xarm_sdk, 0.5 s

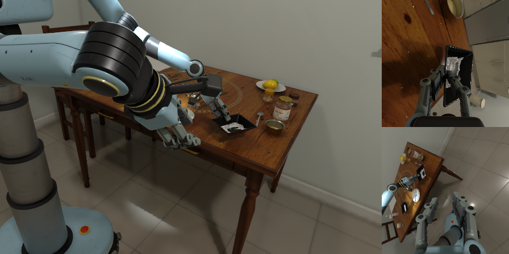R 627 28 297, 8 69 -72, 53 -65 -55, 34. L 512 530 69, 69 -1 -72, 66 -39 64, 4. Camera 843 -345 559, -42 75 -50, 85 52 7
right.set_servo_cartesian([627.2, 28.1, 296.6, -142.5, -24.3, 21.6])
right.set_gripper_position(278)
left.set_servo_cartesian([511.8, 530.1, 68.5, 138.4, -15.3, 73.0])
left.set_gripper_position(31)

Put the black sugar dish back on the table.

right.set_servo_cartesian([627.1, 28.0, 296.6, -142.4, -24.3, 21.6])
left.set_servo_cartesian([507.0, 558.7, 49.8, 138.2, -15.7, 77.1])
left.set_gripper_position(0)
